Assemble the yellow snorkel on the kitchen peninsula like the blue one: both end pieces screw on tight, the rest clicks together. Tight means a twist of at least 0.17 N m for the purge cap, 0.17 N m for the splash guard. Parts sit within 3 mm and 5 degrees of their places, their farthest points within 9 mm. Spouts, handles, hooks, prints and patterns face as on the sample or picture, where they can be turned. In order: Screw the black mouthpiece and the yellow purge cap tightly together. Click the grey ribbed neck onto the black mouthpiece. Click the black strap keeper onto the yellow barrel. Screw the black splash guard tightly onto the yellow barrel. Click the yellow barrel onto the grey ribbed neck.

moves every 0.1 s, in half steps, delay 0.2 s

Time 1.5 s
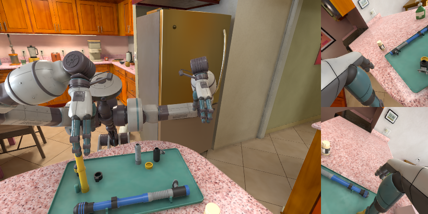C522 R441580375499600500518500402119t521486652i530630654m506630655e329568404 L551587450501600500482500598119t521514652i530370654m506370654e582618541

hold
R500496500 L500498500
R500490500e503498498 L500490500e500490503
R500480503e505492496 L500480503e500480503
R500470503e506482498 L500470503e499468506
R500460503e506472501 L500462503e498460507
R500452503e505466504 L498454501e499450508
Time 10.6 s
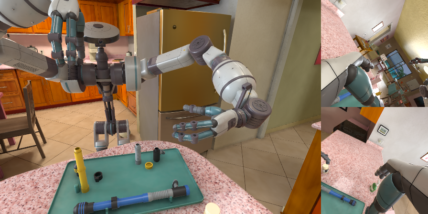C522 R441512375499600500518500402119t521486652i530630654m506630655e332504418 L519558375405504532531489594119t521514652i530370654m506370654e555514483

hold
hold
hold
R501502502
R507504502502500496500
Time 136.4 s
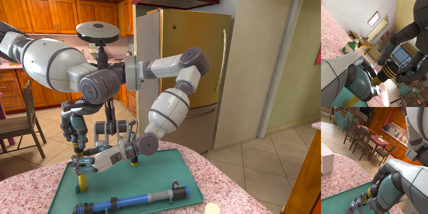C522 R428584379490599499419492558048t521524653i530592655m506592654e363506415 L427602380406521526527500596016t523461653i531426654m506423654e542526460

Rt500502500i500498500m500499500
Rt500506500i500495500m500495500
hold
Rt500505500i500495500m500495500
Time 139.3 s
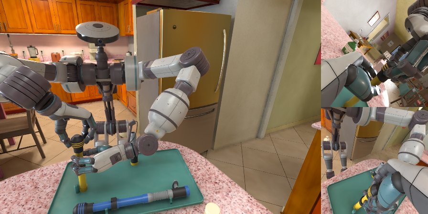C522 R428585381489599506572503570032t521530653i530582654m505583654e326523412 L427602380406521526527499596016t523462653i531426654m506423654e542526460

R503500498493582500500e434448546
R503500498492582499500
R502500499492584499500e463418554
R502500499492582499500
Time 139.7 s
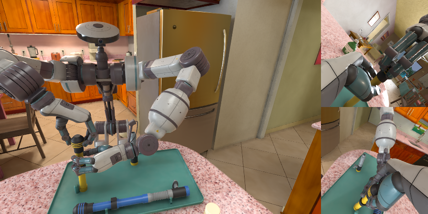C522 R429585381492599508598507518032t521530653i530582654m505583654e312517419 L427602379406521526526499596016t523461653i531426654m506423654e542526460

R504500499493580500500e515378562
R506500498493576500500
R503500498493564500500e556382560
R502500499493550500500e543422543
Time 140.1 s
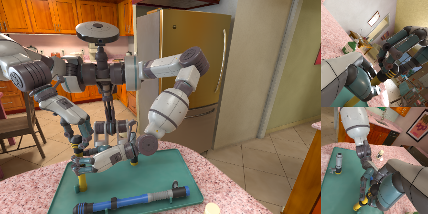C522 R429585380496600508592507462032t521530653i530582654m505583654e309498430 L427602380406521526527499596016t523461653i531426654m506423654e541526460

R500500497496530501500
L499504498500498497500
Rt503533489i500479493 L498504497
hold
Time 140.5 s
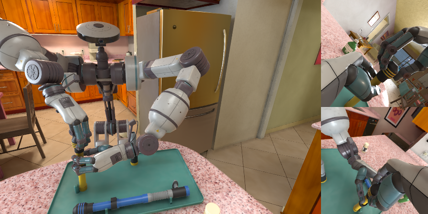C522 R430585381497600506576506436032t521530653i530582655m505583654e317481439 L427602380406521526527499596016t523461653i532426654m506423654e541526460

Rt502528492i500482494m501491497 L498504501500500500500
hold
R502500499499504498500t503532490i499479493m501489496
R502500499499510498500t503534489i499478493e506488508
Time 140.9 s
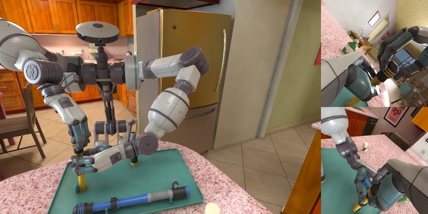C522 R430585380497600506576506436032t521530653i531582655m506583654e318480439 L427602379406522525526499597016t523461653i532426654m506423654e542526460

R502500499498518501500e517482509 L498504501
R502500499498528501500m500488495e525474513
R502500499496536501500e531470517
R502500499496540501500e528474514
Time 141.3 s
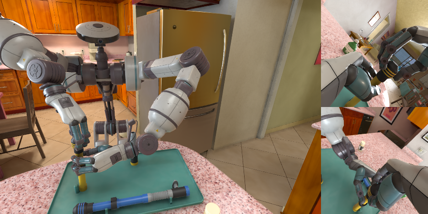C522 R430585380497600506570506429032t521530653i531582655m506583654e320478440 L427602380406522525526499597016t523461653i532426654m506423654e542526460

R502500499496540501500e525488503
R500500497496540501500e519494498
R499500496497538500500t503531490i498481493m501490496e514504492
R499500496497538500500t504534489i498479493m501488496e516508488
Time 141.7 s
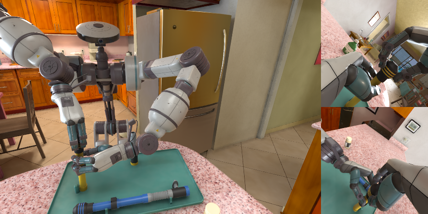C522 R430585380498600504548504412031t521530653i531581655m505583654e325474442 L427602380406522525526499597016t523461653i532426654m506423654e542526460

R500500497496540501500e515512483
R502500499497540502500e515514481
R502500499497538502500i499478492e517520477
R502500499497538502500e514520476
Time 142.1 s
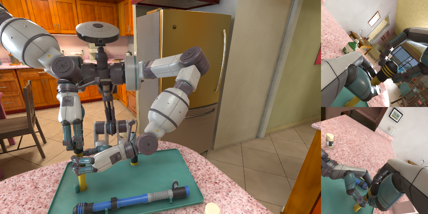C522 R430585380499600502522503402032t521530653i530582655m505583654e327475440 L427602379406522526526499597016t523461653i532426654m506423654e542526460

R499500498497540502500e520522474
R499500498497540502500e520522474
R500500497497538502500e524526472
R502502499498538501500e529522475
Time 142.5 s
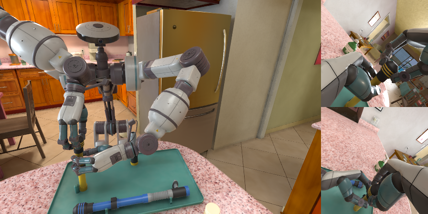C522 R430585379498600501494501400032t521530653i530582655m505583654e330480435 L427602380406522526526499597016t523461653i531426654m506423654e542526460

R500500500498540501500
R500500500497540502500
R500500500497538502500
R502500499498538501500
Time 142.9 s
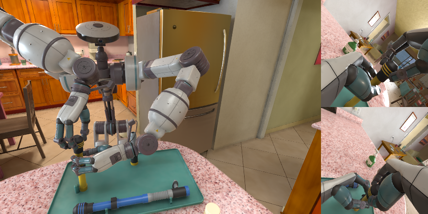C522 R429585379498600500467499405032t521530653i530582654m505583654e336483431 L427602380406522526526499597016t523461653i532426654m506423654e542526460

R499500498498540501500
R499502498498540501500t503533490i500479493
R500500500498538504500t503526493i500483495m501491497e547496499 Lt501470488m501512495
R500502500498538504500t503527492i499483494m501490496
